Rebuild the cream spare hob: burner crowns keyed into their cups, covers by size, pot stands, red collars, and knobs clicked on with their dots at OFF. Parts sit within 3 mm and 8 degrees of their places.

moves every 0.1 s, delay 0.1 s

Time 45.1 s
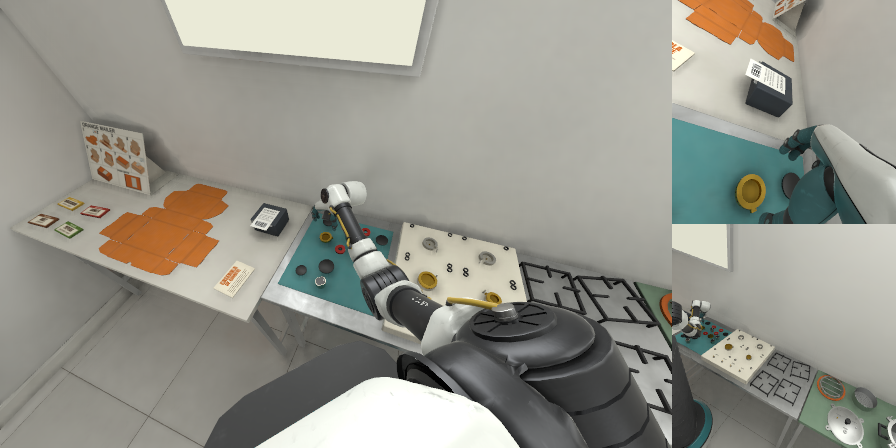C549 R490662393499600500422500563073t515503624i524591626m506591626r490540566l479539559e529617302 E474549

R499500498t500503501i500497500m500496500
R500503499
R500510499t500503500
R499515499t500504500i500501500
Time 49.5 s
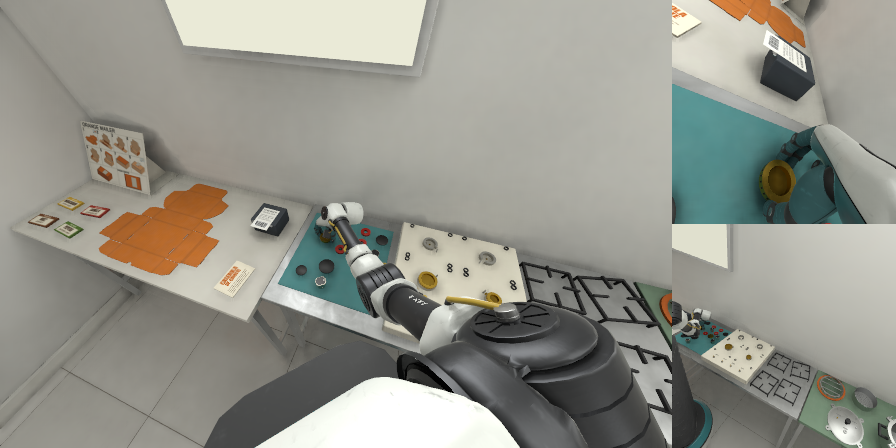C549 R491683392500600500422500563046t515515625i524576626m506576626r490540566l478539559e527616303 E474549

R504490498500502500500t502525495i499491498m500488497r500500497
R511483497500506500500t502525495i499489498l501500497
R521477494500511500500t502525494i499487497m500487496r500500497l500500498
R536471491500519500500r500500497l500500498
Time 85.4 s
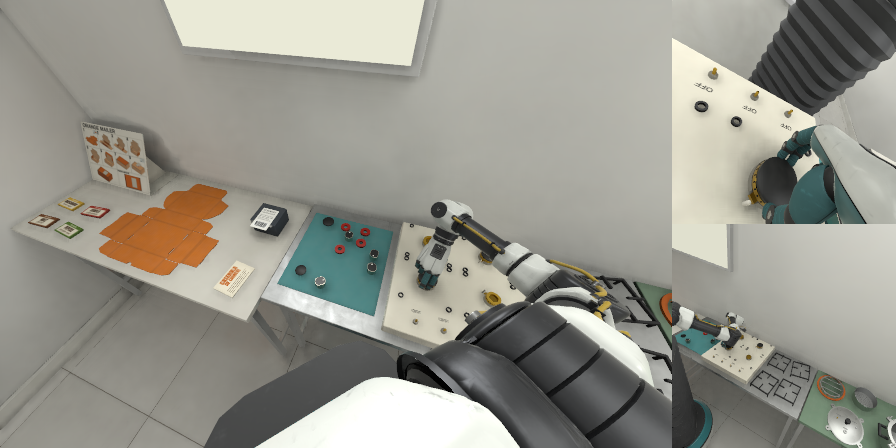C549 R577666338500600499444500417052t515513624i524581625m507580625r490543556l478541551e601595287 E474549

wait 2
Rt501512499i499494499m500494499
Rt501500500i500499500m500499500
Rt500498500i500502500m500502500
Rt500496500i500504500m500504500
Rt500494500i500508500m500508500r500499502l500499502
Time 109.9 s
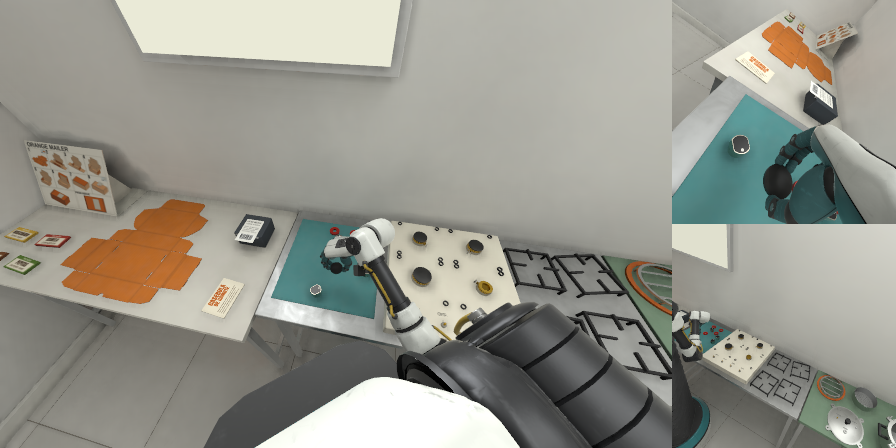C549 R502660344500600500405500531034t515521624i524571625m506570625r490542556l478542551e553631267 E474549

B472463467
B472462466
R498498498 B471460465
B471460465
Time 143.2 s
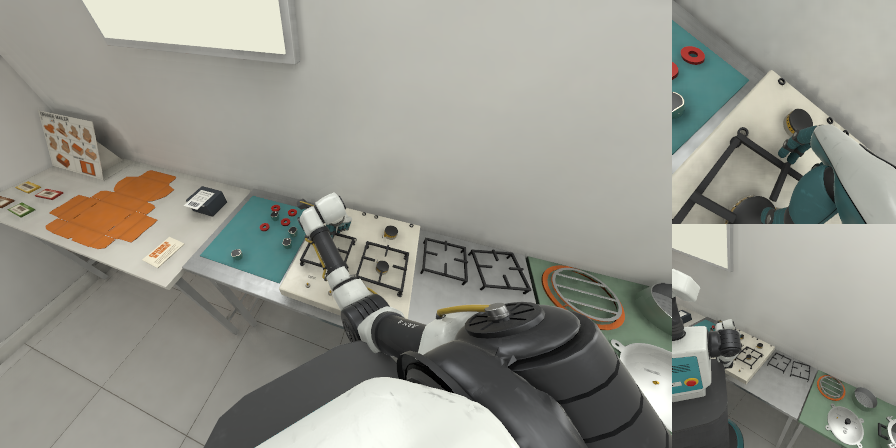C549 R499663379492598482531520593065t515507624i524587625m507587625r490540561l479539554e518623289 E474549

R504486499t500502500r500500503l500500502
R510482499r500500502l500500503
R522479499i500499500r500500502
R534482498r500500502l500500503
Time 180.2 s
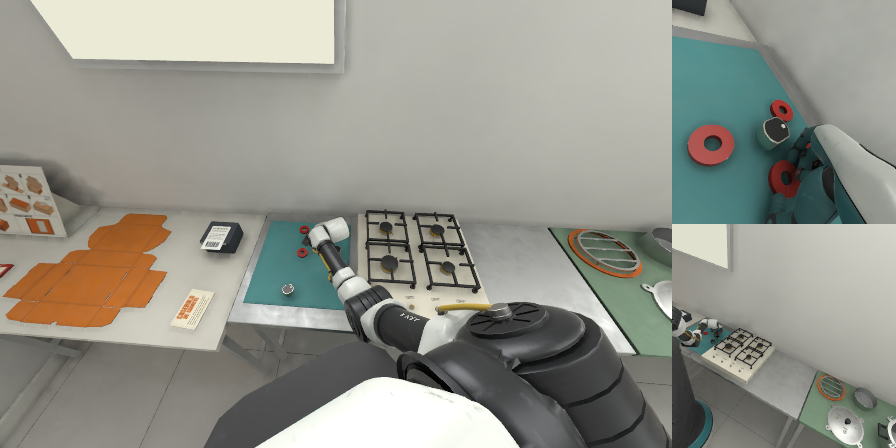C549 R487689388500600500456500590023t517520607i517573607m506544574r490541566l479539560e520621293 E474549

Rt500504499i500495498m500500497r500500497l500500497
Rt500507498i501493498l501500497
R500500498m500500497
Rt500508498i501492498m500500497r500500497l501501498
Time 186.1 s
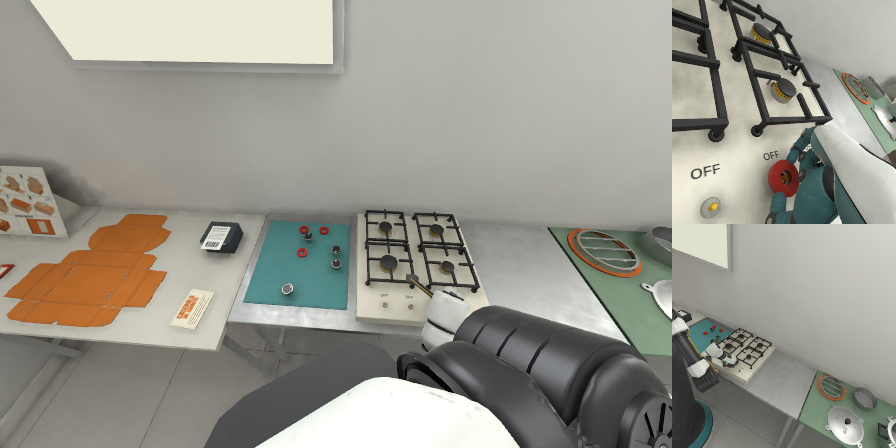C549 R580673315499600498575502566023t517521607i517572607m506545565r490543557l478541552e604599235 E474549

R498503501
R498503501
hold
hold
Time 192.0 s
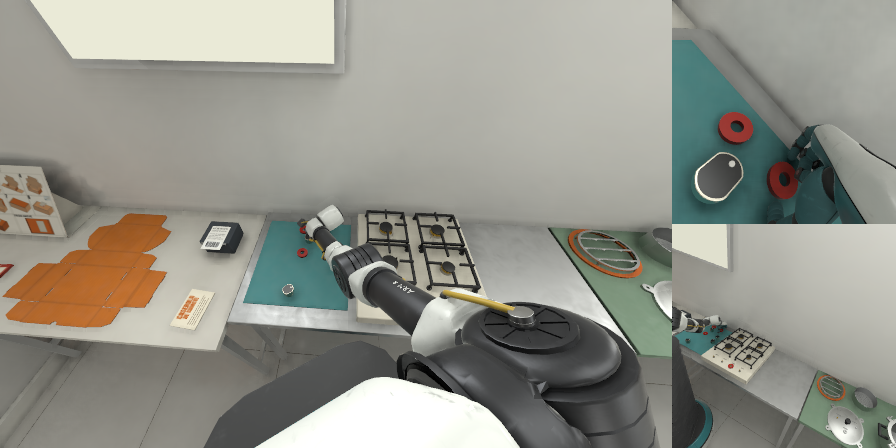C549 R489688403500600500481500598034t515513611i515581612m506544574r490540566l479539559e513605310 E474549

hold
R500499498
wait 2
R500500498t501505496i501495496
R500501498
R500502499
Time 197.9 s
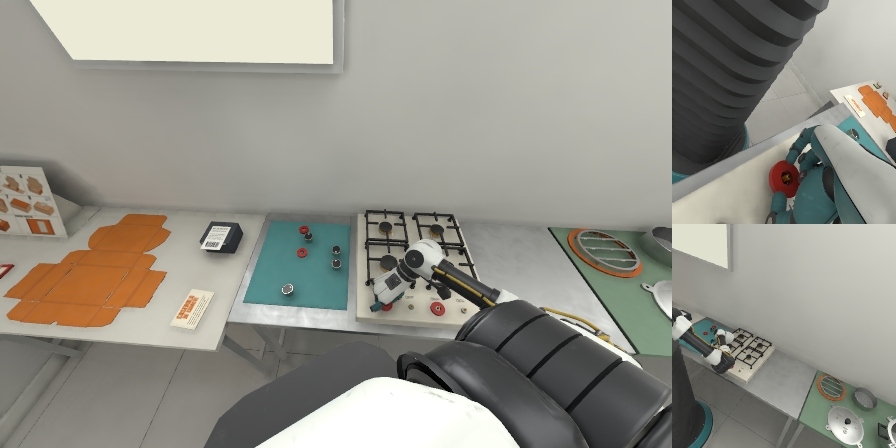C549 R540674317501600497410500456021t516521607i517571608m506545563r490543556l478542551e601604268 E474549

R498502500
R499501500
hold
hold
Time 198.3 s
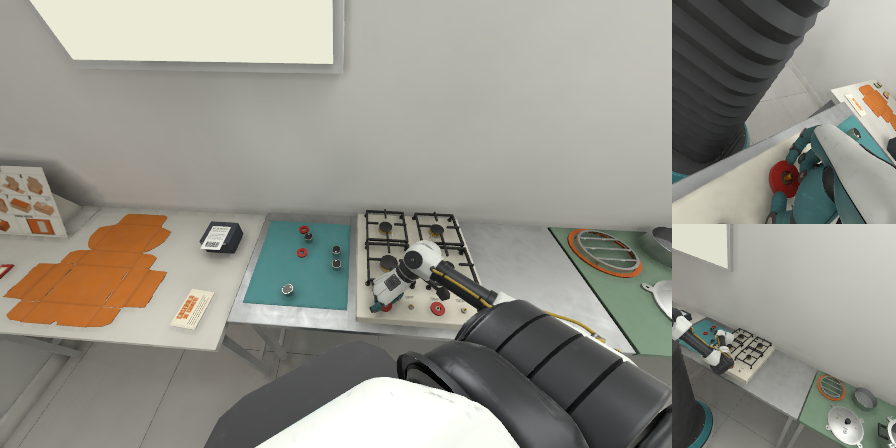C549 R540675317501600497410500456021t516521607i517571608m506545563r490543556l478542551e600606268 E474549

hold
Rt500504499i500496499
R498498500t500500499i500499500
R498497500t500498500i500502500
R499496500t499495500i500504500
R499496500t497491505i498510504m500499503r500499502l500499501
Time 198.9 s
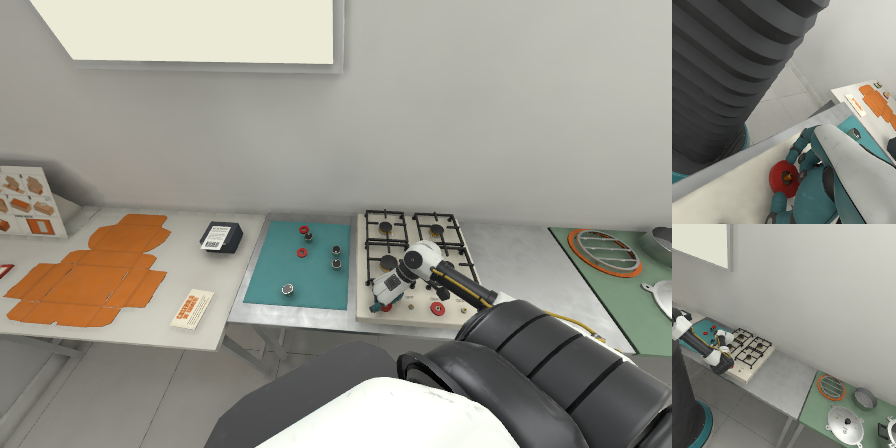C549 R540674317501600497410500456024t516519607i517573608m506545563r490543556l478542551e600605268 E474549

R499496500t498492504m500499507r500500504l501497503
R498495501t499495503i498505503m500498507r500499505l500499504
R497492502499501500500t501499500m500499507r500499503l501498504
R491484506500503500500m500500505r500497504l500499506
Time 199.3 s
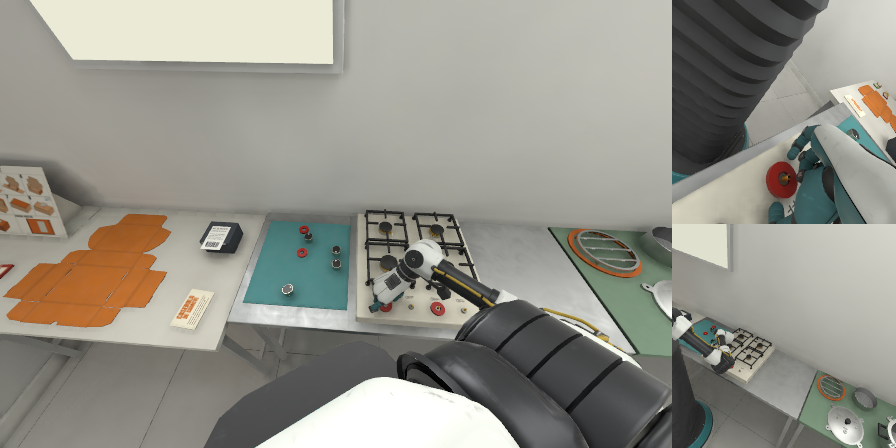C549 R540673318501600497410500457035t514512611i515582612m506543569r490542560l478540554e601604269 E474549

R484477512500505500500r500498504
R470471523501509500500m500501502r500499505
R458471533501512500500r500500502
R448478541501515500500r500500502l501500501
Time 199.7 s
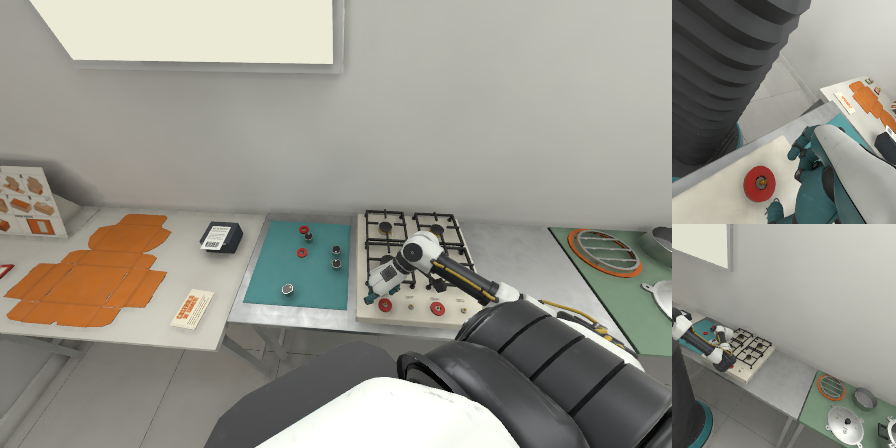C549 R530663325501600498406500466035t515512610i515581612m506544574r490540565l478539559e596608273 E474549

R444487545500517500500
R442497546500518500500
R441503546501518499500
R441508546501518499500
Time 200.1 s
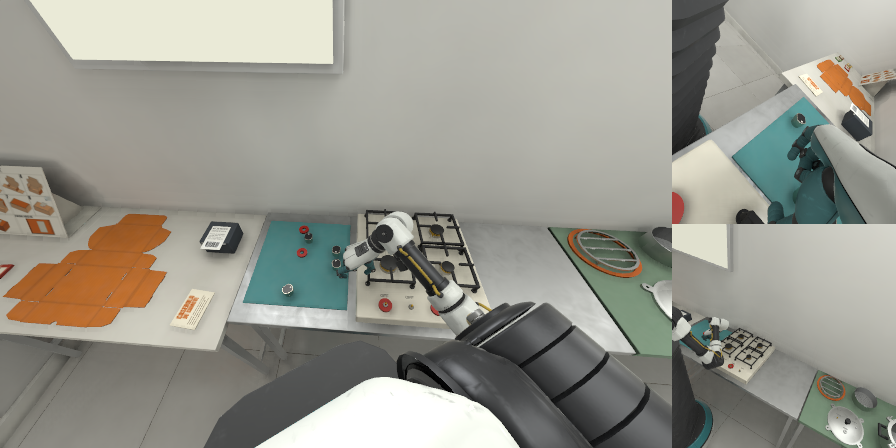C549 R512661340500600497401500486035t515512610i515581612m506544574r490540566l479539560e563626279 E474549

R441512545501518499500
R442515545502518500500
R443517545502518500500
R444519545502518500500
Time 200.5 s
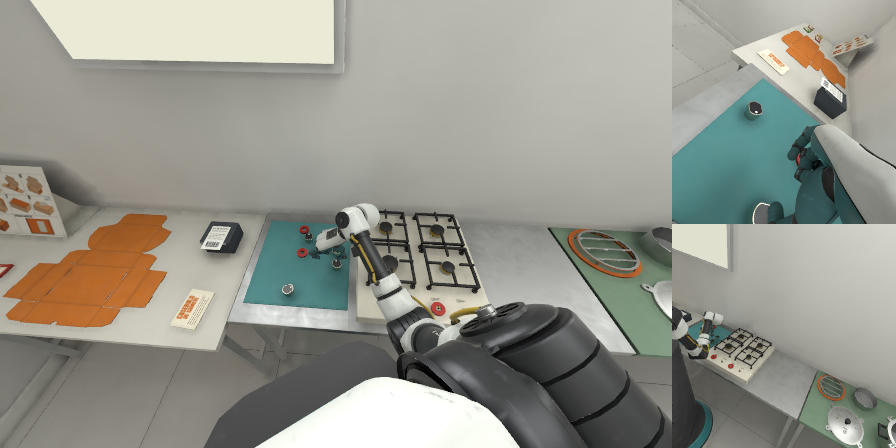C549 R489666358500600497400500509035t515512610i515581612m506544574r490540566l479539560e534627286 E474549

R446521543502517499500
R456519534502514499500
R469516524503510500500
R484511513
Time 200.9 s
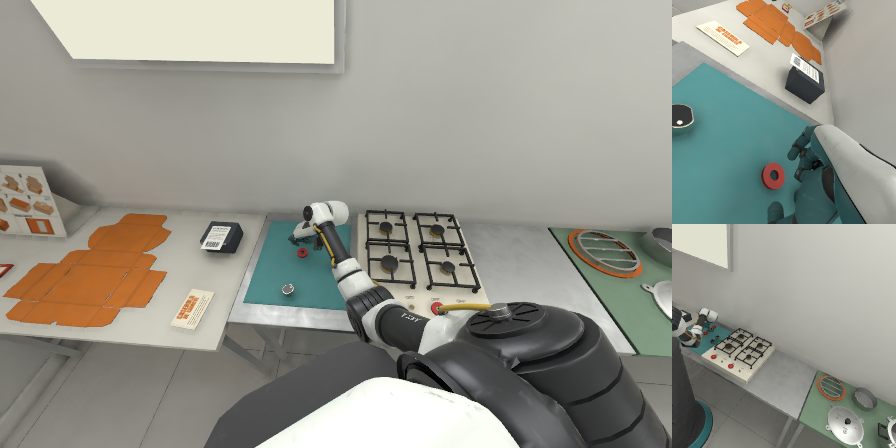C549 R469674373500600498405501531035t515512610i515581612m506544574r490540566l479539560e518619295 E474549

R494507505502503500500
hold
hold
hold
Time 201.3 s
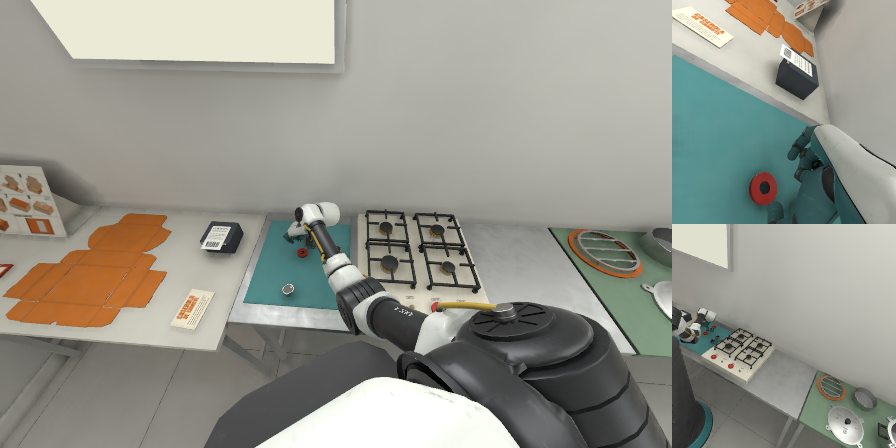C549 R467676375500600499406500533035t515512610i515581612m506544574r490540566l479539560e516618296 E474549

hold
hold
R501499498
hold
hold
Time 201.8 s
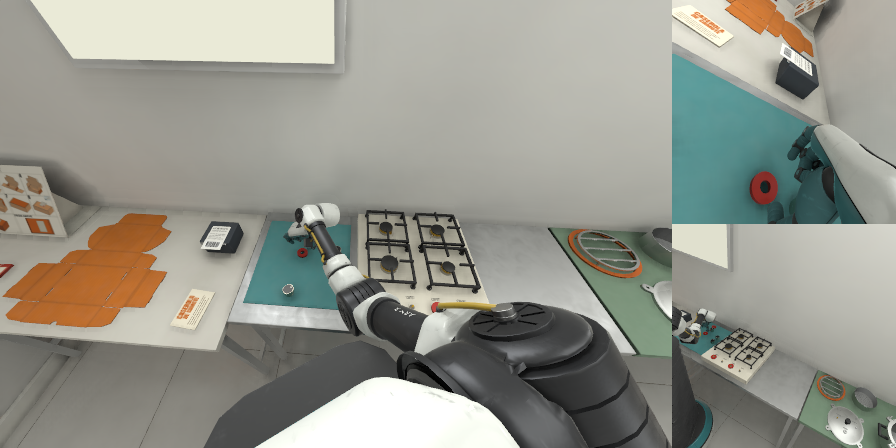C549 R468676375500600499406500533035t515512610i515581612m506544574r490540566l479539560e516618295 E474549

R500498499
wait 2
R500505499
R500512499
R500518498
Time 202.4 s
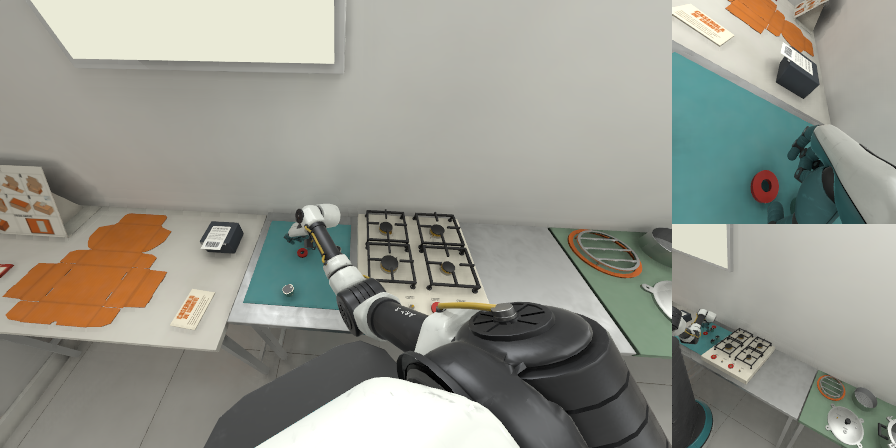C549 R468679375500600499406500533035t515512610i515581612m506544574r490540566l479539560e516618296 E474549

R500518498501499499500
R500517498
R500515499
R499511499
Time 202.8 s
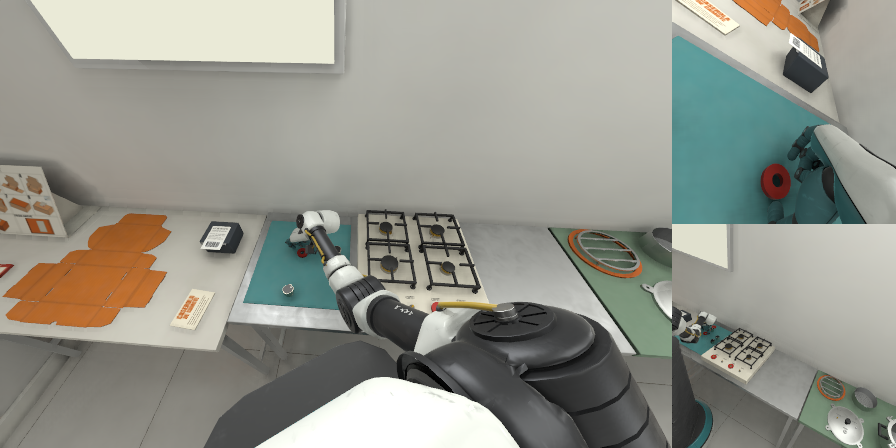C549 R468686375501600500405501532035t515512610i515581612m506544574r490540566l479539560e516617297 E474549

R500507499
R499502499
hold
hold
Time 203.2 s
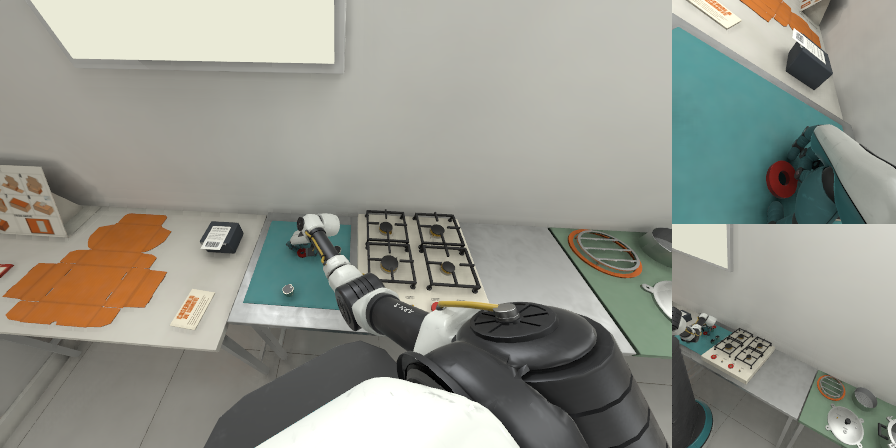C549 R468688375501600500405501532035t515512610i515581612m506544574r490540566l479539560e515617298 E474549

hold
R500499499
Rt501505497i501495496
R500501499t501505496
R500501499
R499501499t500504499i500497499
R499501499t501505500i501495500
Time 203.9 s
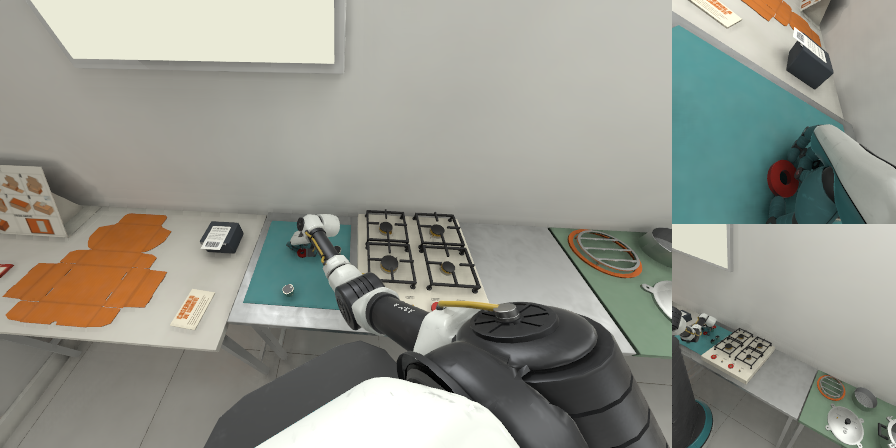C549 R468689375501600500405501532027t516518606i516576608m506544574r490540566l479539560e515616298 E474549

R499501498i501495500
R500501498i501495500
Rt499498500i500499500
Rt499501499i500497499m500500499r500500499l500500499
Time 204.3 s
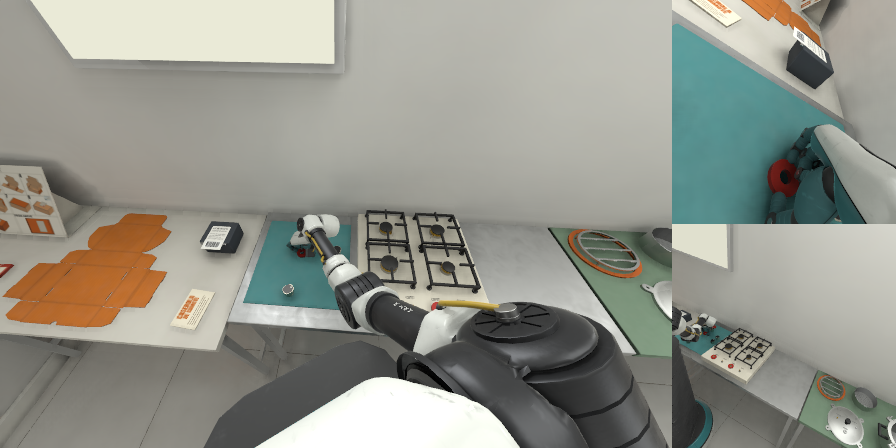C549 R468689375500600500405500532022t517521607i517572608m506544574r490540566l479539560e515616298 E474549

Rt500505498i501494498m500500497r500500497l500500497
Rt501507498i501493498l501500497
Rm500500497r500500497
Rt501507498i501492498m500500497r500500497l501501497
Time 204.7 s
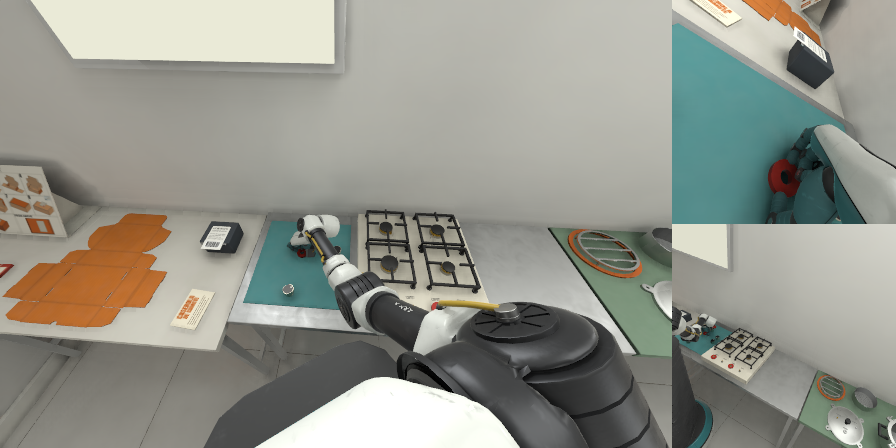C549 R468689375501600500405500532021t516521606i517571607m506544571r490540564l479539557e515616298 E474549

Rm500500497
R500497498m500500497r500500497
R500494498m500500497r500500497l500500498
R500491498
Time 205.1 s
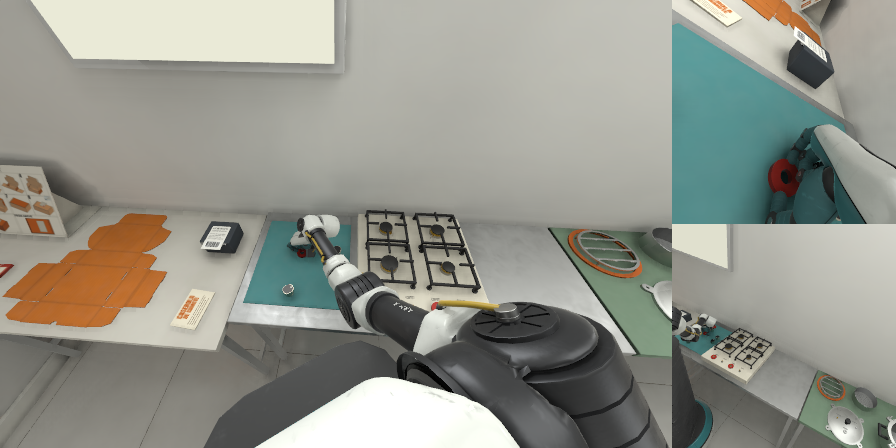C549 R468689375501600500405501532021t517522606i517571607m506544568r491540561l479540555e515616298 E474549

R500490498t500507498m500500497r500501497l500500498
R505487496500501500500
R513482491500502500500
R525477484500504500500m500501498r499501499l500501499
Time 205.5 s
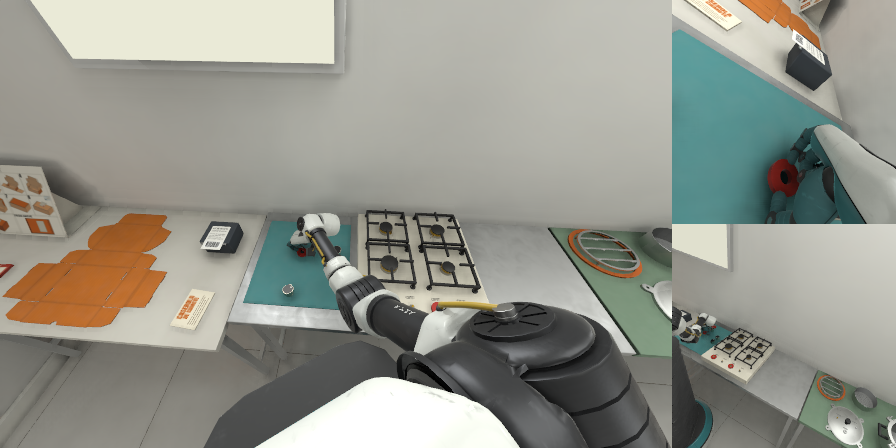C549 R470684373501600500406501533020t517522606i517571607m506544564r491541557l479540552e518619294 E474549

R534473476500506500500
R542472471500508500500
R549471467500511500500i501492498r500501499l500501499
R554471464499515500500
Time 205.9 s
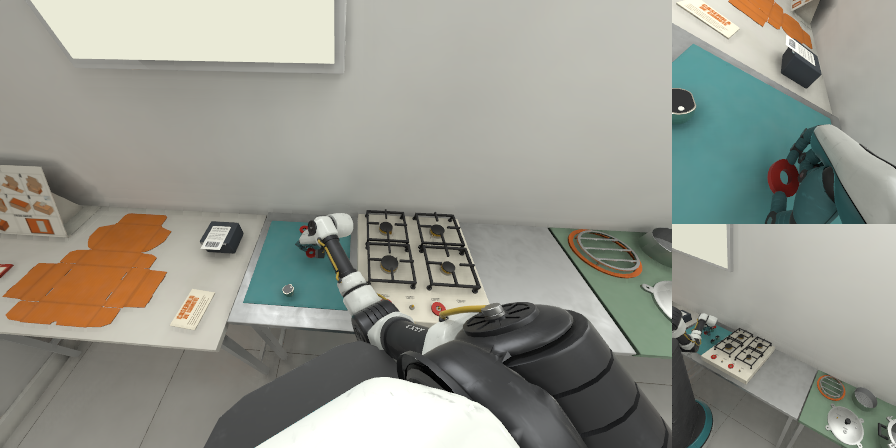C549 R485674364500600501410500543021t517522606i517571607m506545563r490541557l479541552e530629280 E474549

R558472462499519500500
R559473461499523500500
R562475459499529500500
R563477458499534500500
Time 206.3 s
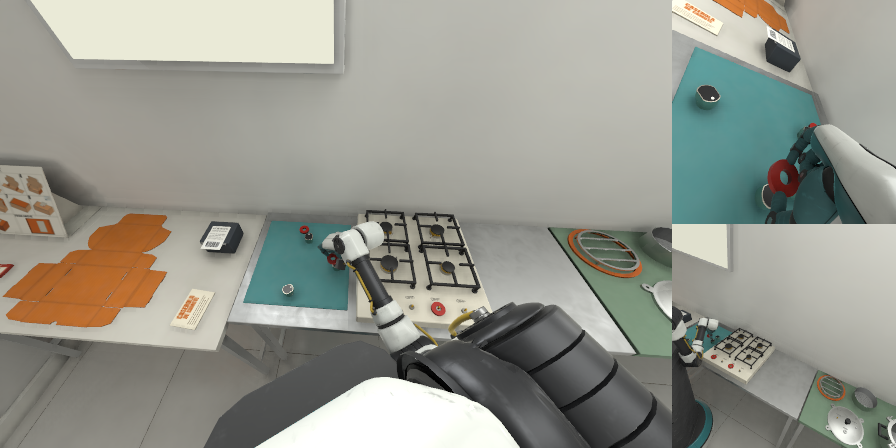C549 R508664350500600500426500568021t517522607i517571607m506545563r490542556l478542551e553632262 E474549

R562482458500537500500
R559488460500539500500
R555493463500540500500
R553497466500542500500
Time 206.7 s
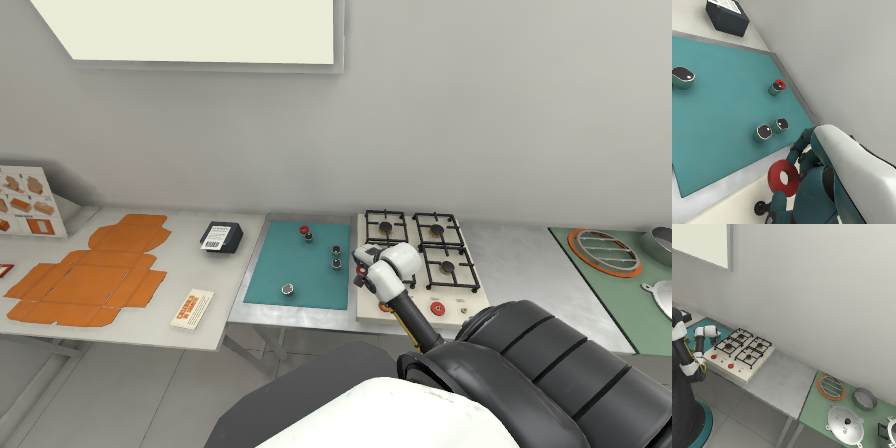C549 R531659335500600500468500595021t517522607i517571607m506545563r490542556l478542551e575624242 E474549

R550502468500542499500
R548507470499543499500
R543512472499542499500
R539517475500539499500
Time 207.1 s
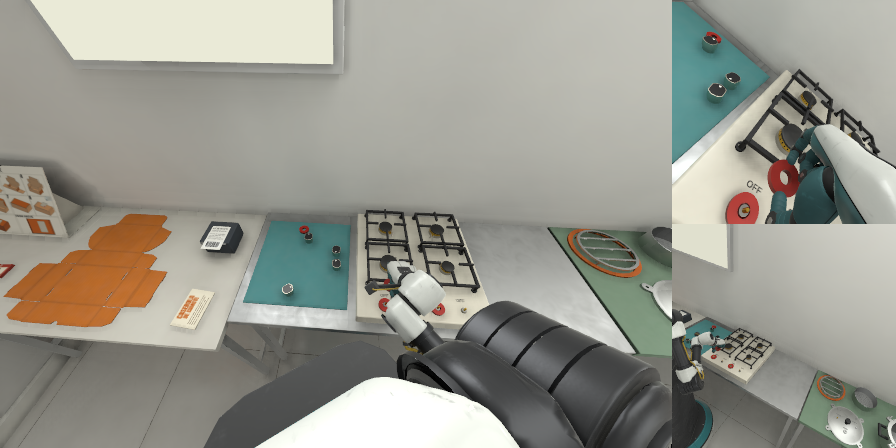C548 R549661323499600500522501597021t517522607i517571607m506545563r490542556l478542551e583616229 E474549

R532520479500533499500
R524518485500525499500
R514513491500515499500
R505507496500507499500
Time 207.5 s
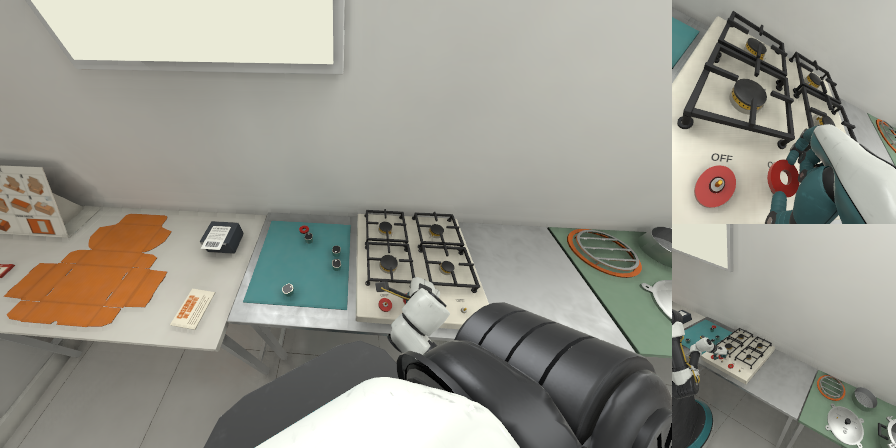C548 R560668316500600500555500584021t517522607i517571607m506545563r490542556l478542551e582615223 E474549

R500503499
R499500501
hold
hold
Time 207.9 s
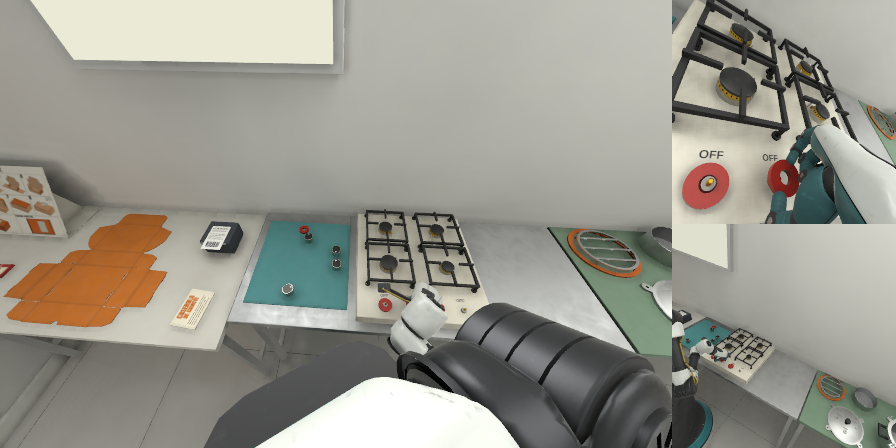C548 R560669316500600500556500583021t517522607i517571607m506545563r490542556l478542551e581615223 E474549

hold
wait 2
R497499501
hold
R497499501
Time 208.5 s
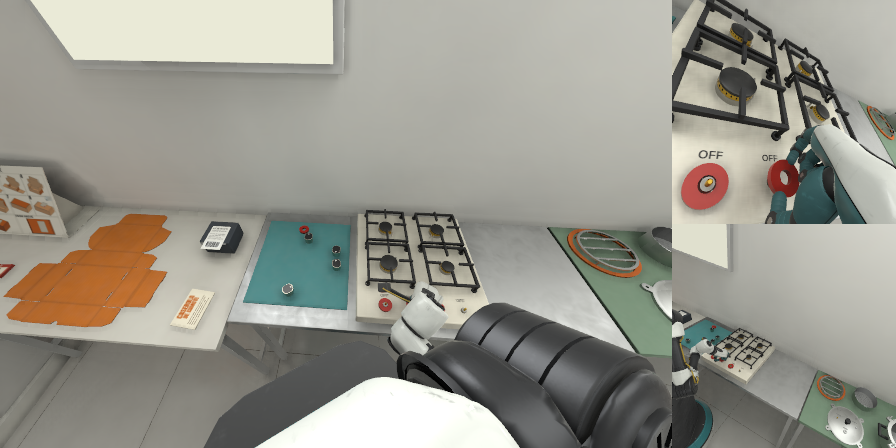C548 R560669316500600500556500583021t517522607i517571607m506545563r490542556l478542551e581615223 E474549

hold
hold
hold
R499500501499500501500
R500502501499500502500
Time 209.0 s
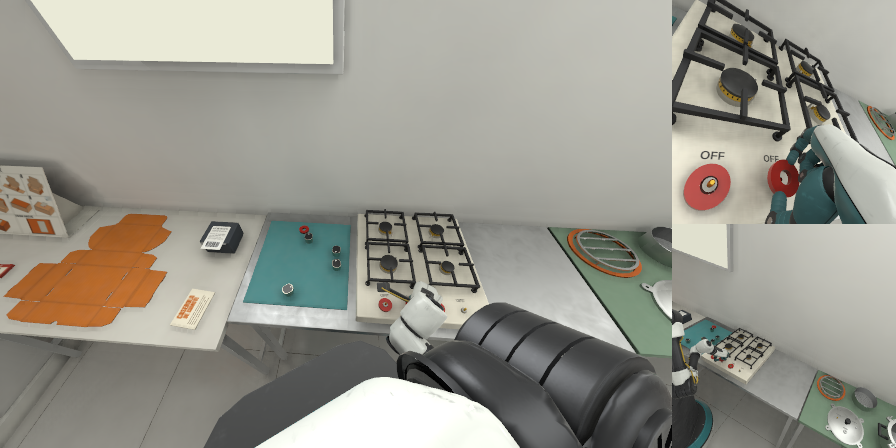C548 R560669316500600500556500583021t517522607i517571607m506545563r490542556l478542551e581615223 E474549

R500505500499500502500
R500506500499500502500
R499506500
R498505501
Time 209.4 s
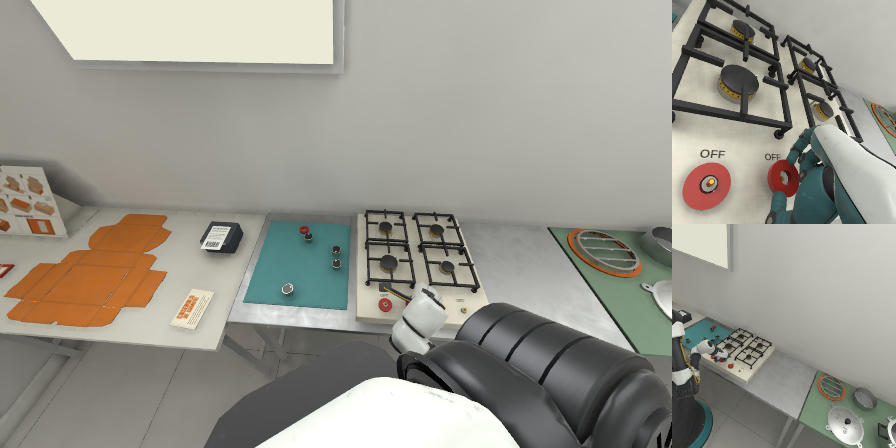C548 R560671316497600498556503583021t517522607i517571607m506545563r490542556l478542551e583614224 E474549

R498504500
R498503500
R499503500
R499503501
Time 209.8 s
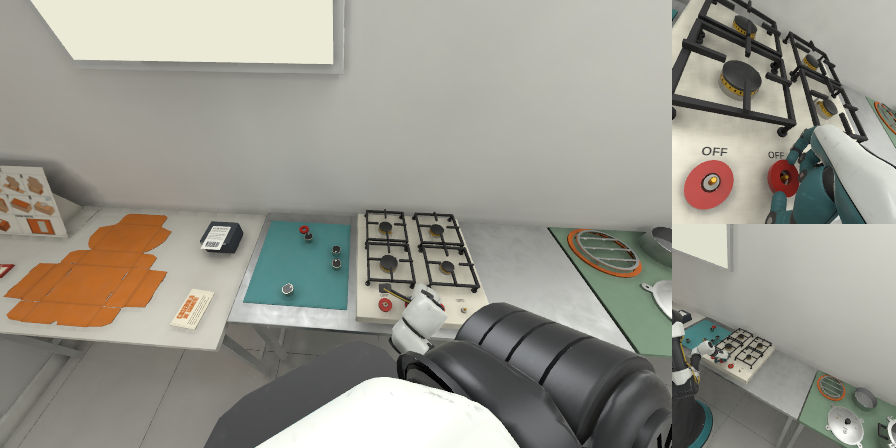C548 R560673316497600498556503583021t517522607i517571607m506545563r490542556l478542551e582615224 E474549

R499503501
R499502501
hold
hold
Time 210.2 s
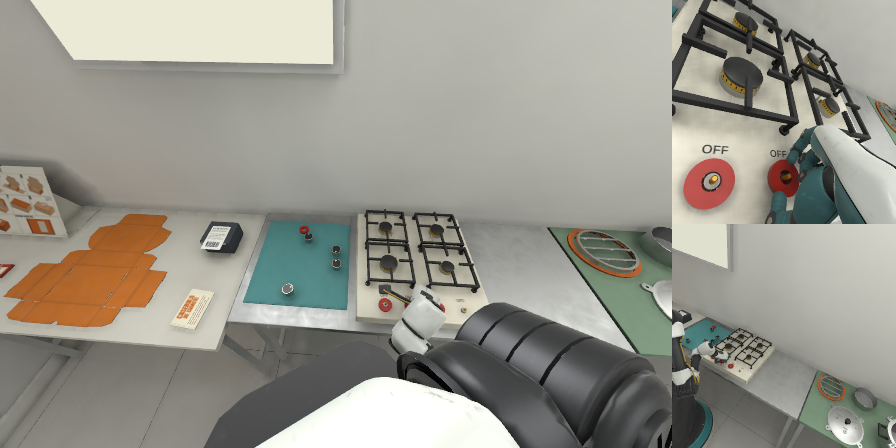C548 R560674316497600498556503583021t517522607i517571607m506545563r490542556l478542551e581615224 E474549

R498499500
hold
hold
Rt500504499i500496499
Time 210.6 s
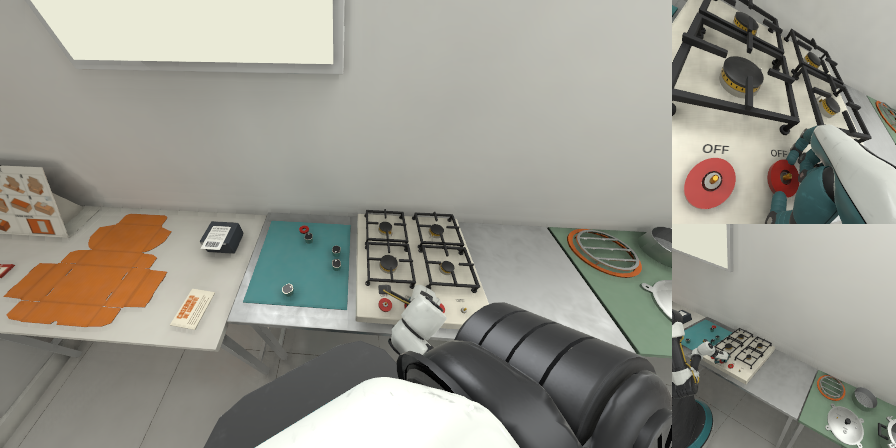C548 R560674316497600498556503583021t517522607i517571607m506545563r490542556l478542551e581615224 E474549

R499498501t499500500i500499500
R499497500t500498500i500502500
R499496500t499496500i499504500
R499496500t497491504i498510504m500499503r500499502l500499501
R498496501t498491504m500499507r500497503l501497503
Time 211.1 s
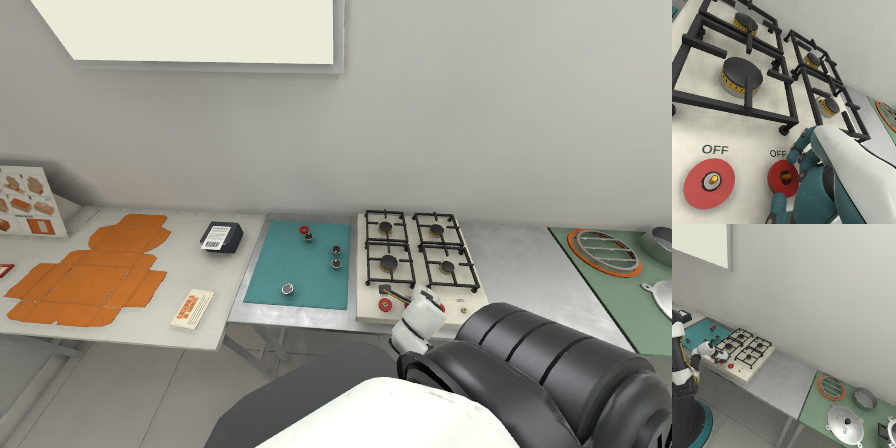C548 R560674316497600498556503583025t516519607i516574608m506545563r490542556l478542551e582615224 E474549

R498494500t499495503i499506503m500498507r500499506l500498505
R498491501t501499501i500501501m500499507l500499503
R498483505m500500505r500500504l500500502
R496476512r500500502l500501503
